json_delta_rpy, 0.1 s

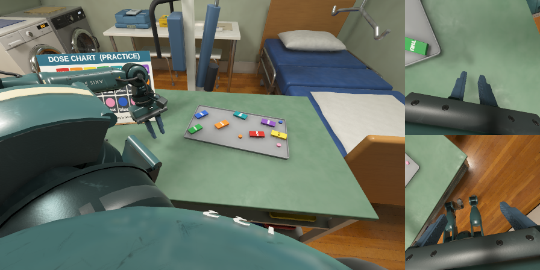R 375 -180 345, 0 0 -100, 0 -100 0, 110. L 269 468 63, -1 -24 -97, -100 5 0, 25. Base. Head 45 47. Camera 86 56 499, 48 48 -73, 71 -71 0

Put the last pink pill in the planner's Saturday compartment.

{"left": {"position": {"x": 17.1, "y": -17.1, "z": -0.1}, "rotation": {"roll": -1.2, "pitch": 0.1, "yaw": 1.1}}}
